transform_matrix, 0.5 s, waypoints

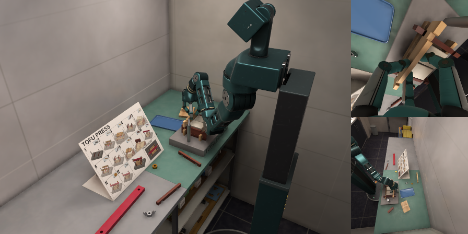R 420 -318 133, -9 0 -100, -99 8 9, 31, tips 0 -7 150, 28 16 153, -28 16 152. Base. Camera -171 987 1001, 40 -75 -53, -89 -47 -1
matrix: -0.075 -0.993 -0.090 0.420 -0.997 0.076 0.000 -0.318 0.006 0.090 -0.996 0.133; gripper: 0.031; thumb: 0.000 -0.007 0.150; index: 0.028 0.016 0.153; middle: -0.028 0.016 0.152
base: 0.000 0.000 0.000

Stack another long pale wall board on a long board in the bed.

matrix: -0.075 -0.993 -0.088 0.420 -0.997 0.076 0.000 -0.319 0.007 0.088 -0.996 0.123; gripper: 0.028; thumb: 0.000 0.007 0.142; index: 0.026 0.015 0.152; middle: -0.026 0.016 0.152
